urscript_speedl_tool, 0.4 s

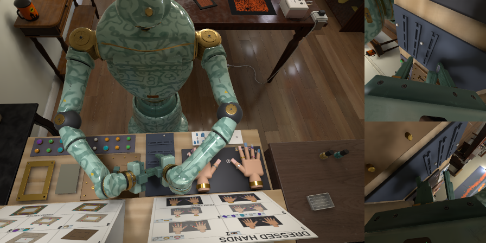R -63 853 225, 71 56 42, -7 -54 84, 0. L -55 859 254, -41 77 48, 7 56 -83, 60. Base. Camera 1682, 5 88 47, 100 -5 0

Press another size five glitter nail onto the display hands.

speedl(in_tool([0.002, 0.000, 0.008, 0.00, 0.00, 0.00]), a=5) # right
rq_move(255) # right
speedl(in_tool([0.000, 0.000, 0.000, 0.00, 0.00, 0.00]), a=5) # left
rq_move(116) # left
set_base([0.000, 0.000, 0.000])
